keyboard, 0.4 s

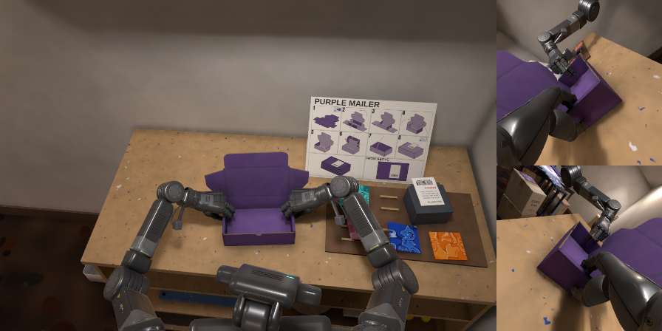R 94 1194 749, -24 96 13, -97 -24 -5, 11, tips 15 36 124, 24 61 125, 6 61 126, -11 43 56, -22 41 51. L -142 1196 750, 24 96 13, -97 24 2, 11, tips 15 -36 123, 24 -62 126, 6 -62 126, -11 -43 56, -22 -42 50. Base. Camera 1241, -4 77 63, 100 5 0

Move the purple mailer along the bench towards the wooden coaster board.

R> d11 r50 z33 thumb 0 -17 1 index 0 21 1 middle -1 20 0 ring 1 -3 6 little 0 -2 4 L> a10 r51 z34 thumb 0 18 1 index 0 -22 0 middle 0 -21 0 ring 1 3 6 little 0 2 5
